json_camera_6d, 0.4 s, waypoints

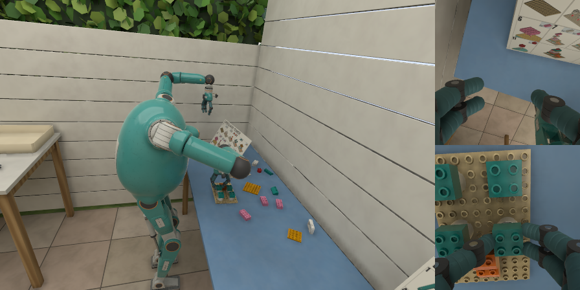R 11 241 1317, -11 90 43, -98 -3 -20, 26, tips 0 -21 145, 12 22 146, -12 22 146. L -79 -248 1680, -10 90 42, 52 41 -75, 50, tips 0 34 145, 12 -33 146, -12 -33 146. Base. Camera 827, 9 -90 -42
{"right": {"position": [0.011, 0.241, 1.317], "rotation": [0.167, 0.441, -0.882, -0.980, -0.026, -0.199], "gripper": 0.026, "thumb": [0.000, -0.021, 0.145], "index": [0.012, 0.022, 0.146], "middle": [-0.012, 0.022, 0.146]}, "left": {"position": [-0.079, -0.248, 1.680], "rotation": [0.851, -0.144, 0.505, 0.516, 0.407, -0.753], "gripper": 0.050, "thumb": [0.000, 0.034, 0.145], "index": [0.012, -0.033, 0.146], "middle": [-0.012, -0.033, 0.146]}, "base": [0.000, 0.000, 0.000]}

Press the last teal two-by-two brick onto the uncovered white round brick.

{"right": {"position": [0.010, 0.252, 1.321], "rotation": [0.167, 0.441, -0.882, -0.980, -0.025, -0.198], "gripper": 0.010, "thumb": [0.000, 0.002, 0.135], "index": [0.012, 0.004, 0.140], "middle": [-0.012, 0.004, 0.140]}, "left": {"position": [-0.079, -0.248, 1.680], "rotation": [0.851, -0.144, 0.505, 0.516, 0.407, -0.753], "gripper": 0.050, "thumb": [0.000, 0.034, 0.145], "index": [0.012, -0.033, 0.146], "middle": [-0.012, -0.033, 0.146]}, "base": [0.000, 0.000, 0.000]}
